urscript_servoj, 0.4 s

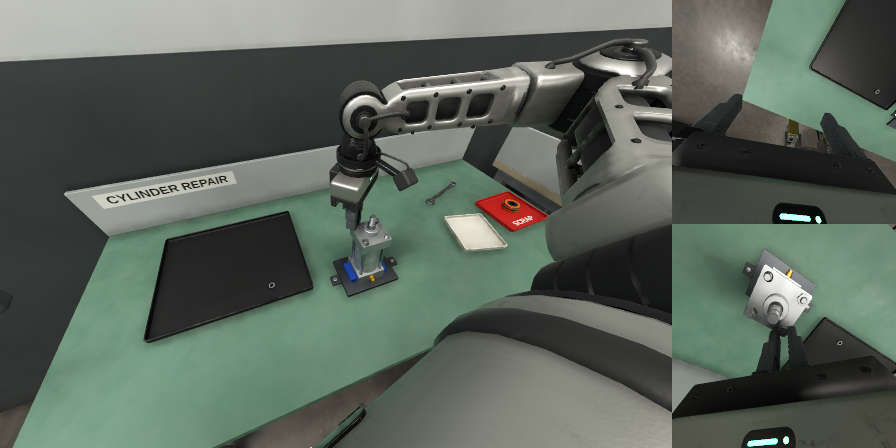R joints 109 64 -108 123 -84 85 26, 362 -252 160, 0 0 -100, -53 85 0, 12. L joints -31 133 36 111 123 -75 42, 395 257 253, 0 0 -100, 0 -100 0, 110. Torso joints 449. Base. Head -33 45. Camera 108 -44 474, 59 -39 -71, -54 -84 0
servoj([1.8960, 1.1202, -1.8873, 2.1503, -1.4683, 1.4790, 0.4502]) # right
rq_move(227) # right
servoj([-0.5474, 2.3222, 0.6361, 1.9436, 2.1457, -1.3107, 0.7296]) # left
rq_move(0) # left
set_torso([0.449])
set_base([0.000, 0.000, 0.0000])
set_head([-0.5753, 0.7838])

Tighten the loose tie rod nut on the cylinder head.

servoj([1.8981, 1.1306, -1.8992, 2.1445, -1.4718, 1.4742, 1.3265]) # right
rq_move(255) # right
servoj([-0.5498, 2.3220, 0.6348, 1.9446, 2.1435, -1.3073, 0.7303]) # left
set_torso([0.450])
set_base([0.000, 0.000, 0.0001])
set_head([-0.5735, 0.7837])
